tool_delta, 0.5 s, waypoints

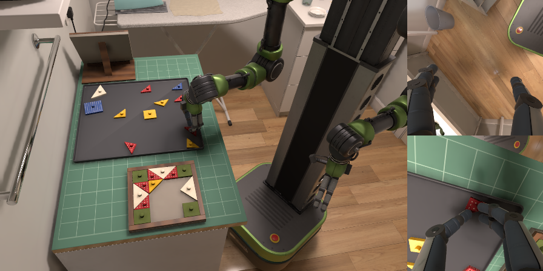R -8 832 831, 0 100 0, 53 0 -85, 10, tips 0 -14 145, 12 13 146, -12 13 146. L 439 850 538, -12 90 -42, 55 41 73, 126, tips 0 75 145, 12 -74 147, -12 -74 147. Base. Camera 870, 3 73 68, 100 -5 0

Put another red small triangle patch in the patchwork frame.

R501500505500500500493t500504500i500497500m500496500 L500500500500500500500 B500500500
